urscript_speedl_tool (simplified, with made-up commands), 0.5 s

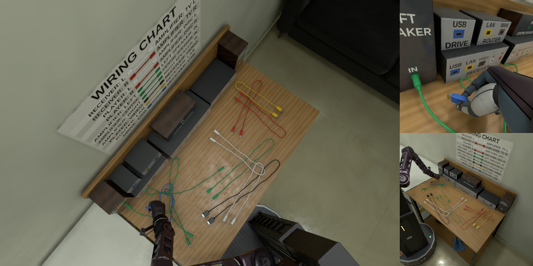R -235 1193 -57, -47 88 -2, 1 3 100, 0, tips 13 32 105, 14 49 106, 5 37 56, -8 35 49, -18 34 45. Base. Camera 1240, 0 97 24, 100 0 0

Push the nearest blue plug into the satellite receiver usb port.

speedl(in_tool([-0.023, -0.026, -0.059, 0.24, -0.30, 0.52]), a=5)
rq_move(255)
set_thumb([0.004, 0.011, -0.003])
set_index([0.002, -0.008, -0.003])
set_middle([0.000, 0.002, -0.005])
set_ring([-0.001, 0.002, -0.002])
set_little([-0.001, 0.002, -0.002])
set_base([0.000, 0.000, 0.000])
